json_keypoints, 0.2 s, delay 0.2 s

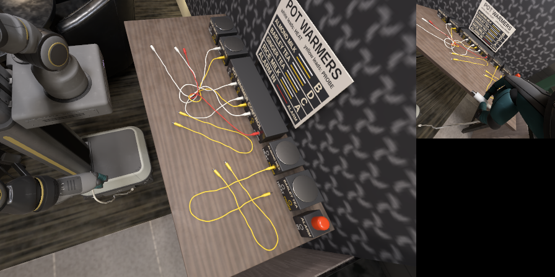R 127 -400 1048, 0 11 -99, 100 -2 0, 1, tips 15 29 90, 16 47 92, 6 38 52. Base. Camera 288 -558 1591, 26 34 -90, 94 -31 16
{"arm": {"points": [127.0, -413.5, 1167.4, 116.8, -400.2, 1048.1, 137.8, -400.7, 1048.1], "thumb": [15.1, 28.9, 90.1], "index": [15.5, 47.1, 91.7], "middle": [5.8, 37.8, 52.3]}, "base": [0.0, 0.0, 0.000]}

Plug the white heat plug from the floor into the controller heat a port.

{"arm": {"points": [126.4, -415.5, 1167.0, 116.7, -402.3, 1047.7, 136.7, -402.7, 1047.7], "thumb": [17.1, 44.0, 82.1], "index": [19.4, 30.2, 78.7], "middle": [5.7, 37.9, 52.3]}, "base": [4.9, 8.2, 0.000]}
